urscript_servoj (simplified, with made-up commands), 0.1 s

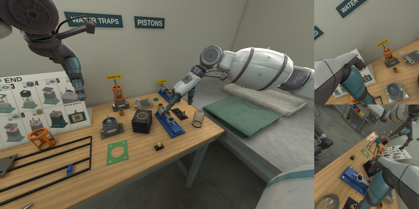R joints -19 89 66 119 119 -70 -58, 564 -403 111, 18 -3 -98, 15 99 0, 86, tips 21 -14 152, 22 130 152, 8 55 93. L joints 136 29 -73 110 68 -100 76, 717 -21 251, 0 0 -100, -100 0 0, 119, tips 22 14 152, 30 -130 154, 6 -130 154. Torso joints 269. Base. Camera 254 -51 418, 69 -48 -55, -57 -82 0
right: servoj([-0.3365, 1.5511, 1.1601, 2.0796, 2.0784, -1.2220, -1.0210])
right: rq_move(71)
right: set_thumb([0.021, -0.014, 0.152])
right: set_index([0.022, 0.130, 0.152])
right: set_middle([0.008, 0.055, 0.093])
left: servoj([2.3742, 0.5101, -1.2807, 1.9269, 1.1893, -1.7469, 1.3210])
left: rq_move(0)
left: set_thumb([0.022, 0.014, 0.152])
left: set_index([0.030, -0.130, 0.154])
left: set_middle([0.006, -0.130, 0.154])
set_torso([0.269])
set_base([0.000, 0.000, 0.0000])

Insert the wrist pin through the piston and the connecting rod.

right: servoj([-0.3345, 1.5517, 1.1613, 2.0790, 2.0796, -1.2244, -1.0196])
right: rq_move(76)
right: set_thumb([0.021, -0.010, 0.152])
right: set_index([0.022, 0.125, 0.153])
set_base([0.000, 0.000, -0.0002])
